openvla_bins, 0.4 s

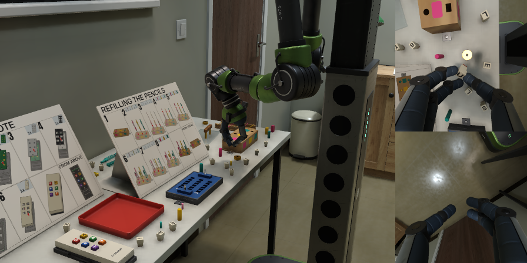R 546 -196 2104, -1 95 31, -87 15 -47, 18, tips 0 -18 146, 12 17 146, -12 17 147. L 123 35 1559, -2 82 57, 78 37 -51, 3, tips 0 12 145, 12 -13 146, -12 -2 146. Base. Camera 604, 1 -95 -31

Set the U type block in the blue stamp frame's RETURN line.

128 128 128 128 128 128 37 128 128 128 128 128 128 128 128 128 108 139 95 98 32 85 0 128 128 128 128 128 128 128 128 128 128 128 128
